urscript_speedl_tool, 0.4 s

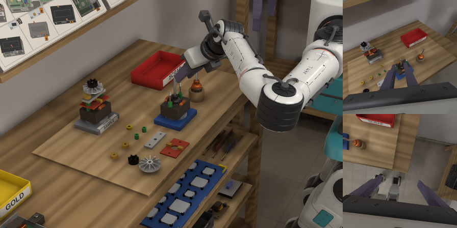R 283 750 1737, 0 100 0, 46 0 89, 128. L 16 773 1412, -42 73 54, 80 1 60, 28. Base. Camera 955, -1 54 84, 100 3 0

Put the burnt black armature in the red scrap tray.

speedl(in_tool([0.000, 0.000, 0.000, 0.00, 0.00, 0.00]), a=5) # right
rq_move(0) # right
speedl(in_tool([0.011, 0.010, 0.033, 0.06, 0.04, -0.07]), a=5) # left
rq_move(198) # left
set_base([0.000, 0.000, 0.000])
